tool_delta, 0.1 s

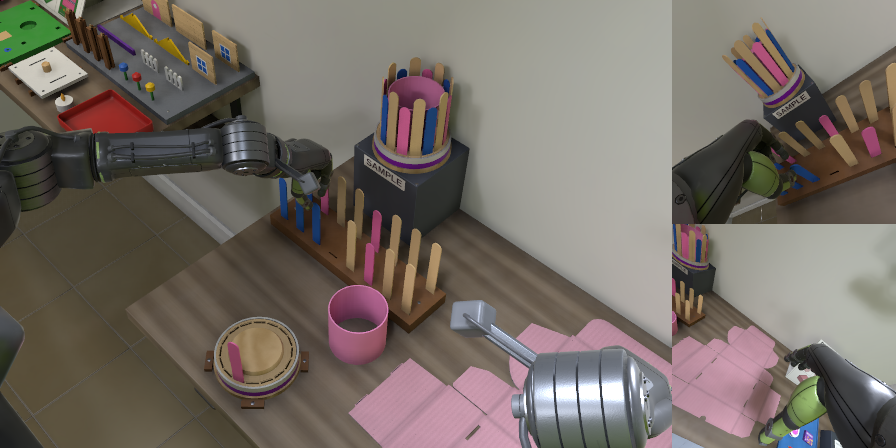R 218 616 320, 0 100 0, 71 0 70, 96, tips 15 -12 123, 21 106 124, 4 106 125, -13 107 122, -28 104 102. L -38 878 876, 7 99 9, -64 11 -76, 8, tips 15 -30 124, 15 -63 126, 6 -43 74, -10 -40 66, -21 -39 59. Base. Camera 1015, 0 73 68, 100 0 0

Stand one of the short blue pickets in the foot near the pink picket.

R500500500500500500500 L500500506500500500496t500496500i501506500m500500500r500500500l500500500 B500500500
